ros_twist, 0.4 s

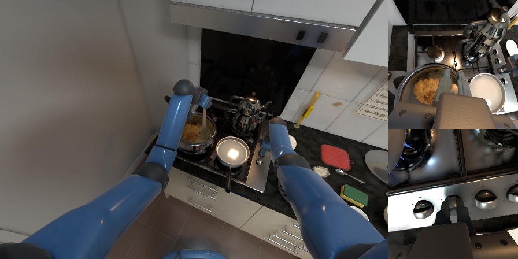R 637 -384 87, -1 0 -100, 91 -41 -1, 16. L 727 -60 366, 52 -44 -74, -64 -77 1, 14. Base. Head 0 50. Camera 106 1 911, 64 0 -77, 0 -100 0

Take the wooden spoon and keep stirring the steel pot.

right_twist: {linear: {x: 0.000, y: 0.000, z: 0.000}, angular: {x: 0.00, y: 0.00, z: 0.00}}
right_gripper: {position: 0.000}
left_twist: {linear: {x: 0.000, y: 0.000, z: 0.000}, angular: {x: 0.00, y: 0.00, z: 0.00}}
left_gripper: {position: 0.000}
cmd_vel: {linear: {x: 0.000, y: 0.000}, angular: {z: 0.000}}
head: {pan: 0.00, tilt: 0.00}
